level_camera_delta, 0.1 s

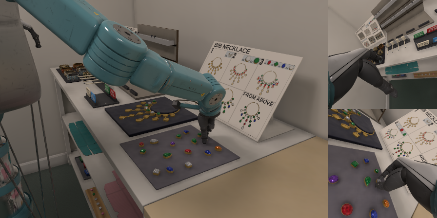R 136 402 721, 0 100 0, 34 0 94, 4, tips 15 33 125, 16 60 126, 7 43 74. L -602 179 1128, 0 100 0, -51 0 -86, 96, tips 15 12 123, 21 -106 124, 4 -106 125. Base. Camera 418, 0 39 92, 100 0 0

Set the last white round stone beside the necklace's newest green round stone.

R500501500500500500496t501506498i501494498m500500497 L500500500
